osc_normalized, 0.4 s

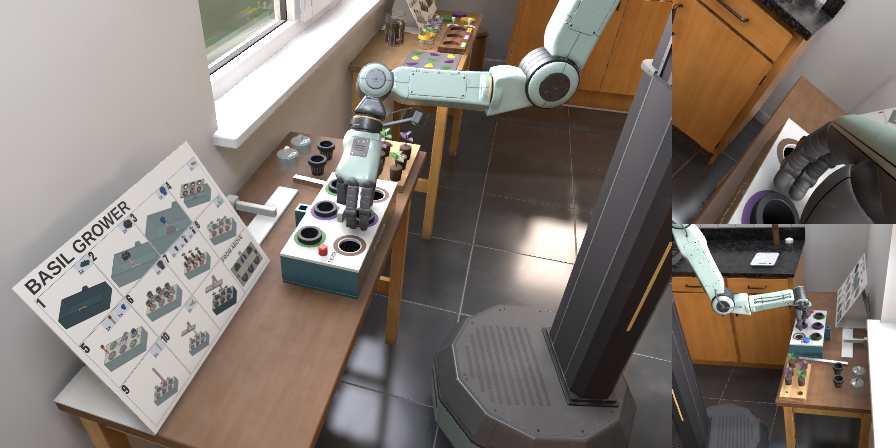R 533 132 97, 2 1 -100, 24 97 1, 64, tips 19 13 148, 31 96 150, 9 96 150, -14 50 74. Base. Camera 539 1018 730, 5 -80 -60, -100 -5 -1

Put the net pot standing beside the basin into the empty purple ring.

[0.020, -0.044, 0.150, 0.005, 0.001, -0.021, -0.13, -0.001, 0.012, 0.000, 0.000, 0.000, 0.000, 0.000, 0.000, 0.000, -0.001, -0.006, 0.016, 0.000, 0.000, 0.000]
